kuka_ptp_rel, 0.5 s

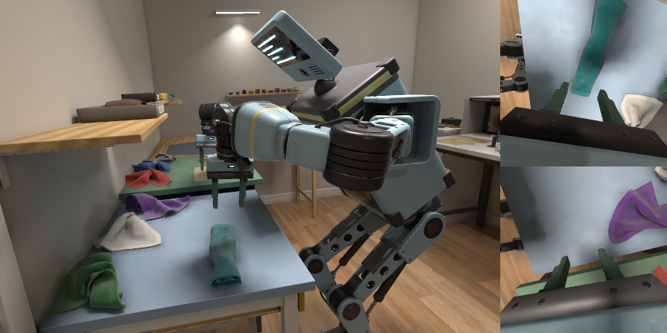R joints 113 45 -69 108 -91 92 -30, 522 -180 889, 9 22 -97, 100 0 9, 54. L joints 124 50 -82 112 92 -90 -28, 502 208 890, 9 -11 -99, 100 0 9, 55. Torso joints 310. Base. Camera 568 903 1162, -17 -95 -25, -98 19 -5

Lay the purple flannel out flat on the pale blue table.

R: PTP_REL {A1 0.05, A2 -0.19, A3 -0.05, A4 -0.11, A5 -0.05, A6 0.06, A7 0.08}
L: PTP_REL {A1 -0.06, A2 0.14, A3 0.00, A4 -0.06, A5 0.01, A6 0.08, A7 -0.19}
SET_base({forward 0.9, left -45.4, turn_left -0.06})
